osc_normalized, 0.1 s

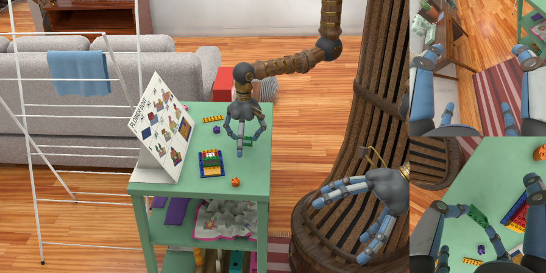R 462 -216 832, 1 1 -100, 78 -63 0, 59, tips 0 -39 178, 129 0 170, 0 39 178, -130 0 170. L 588 492 1042, 71 -27 -65, -29 -95 8, 195, tips 0 110 179, 110 0 179, 0 -110 179, -110 0 179. Base. Camera 1195 1073 1869, -33 -75 -57, -90 44 -7

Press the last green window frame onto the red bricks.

[0.137, -0.027, 0.028, 0.000, 0.004, 0.061, 0.55, 0.000, 0.000, 0.000, -0.015, 0.000, 0.008, 0.000, 0.000, 0.000, 0.016, 0.000, 0.010, 0.004, -0.001, -0.002, 0.000, 0.000, 0.000, -1.00, 0.000, 0.000, 0.000, 0.000, 0.000, 0.000, 0.000, 0.000, 0.000, 0.000, 0.000, 0.000, 0.000, 0.000, 0.000]
